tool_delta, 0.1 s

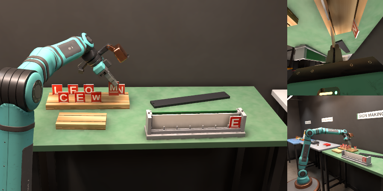R -103 705 1600, 63 78 5, -9 0 100, 3. Base. Camera 826, 1 43 90, 100 -3 0

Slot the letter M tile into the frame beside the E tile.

R441480480500500499497 B500500500
